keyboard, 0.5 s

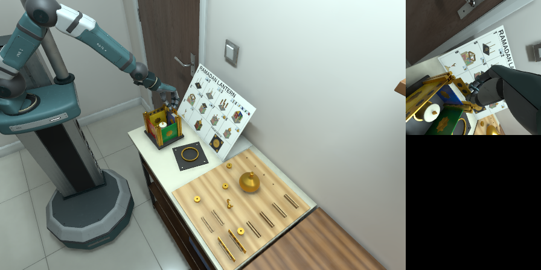R -127 774 895, 19 93 -31, 78 4 62, 0, tips 15 41 124, 23 54 125, 6 55 125. Base. Camera 943, 2 73 68, 100 -3 0

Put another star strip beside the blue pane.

> a1 f5 w2 j2
